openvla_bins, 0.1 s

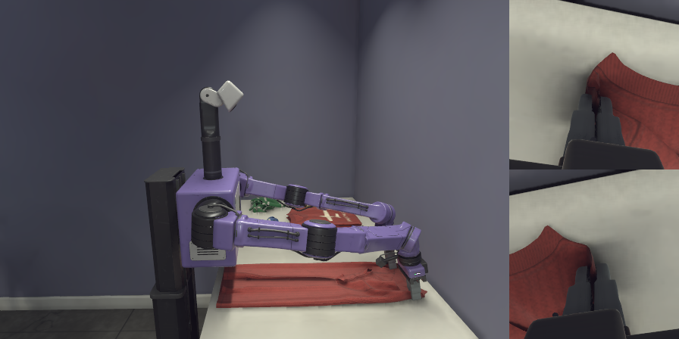R 518 404 1081, 24 94 24, -1 25 -97, 7. L 521 362 1272, 24 96 16, -4 17 -98, 6. Base. Camera 1456, -3 -98 -21

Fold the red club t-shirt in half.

128 128 128 128 128 128 6 128 128 127 128 128 128 4 128 128 128
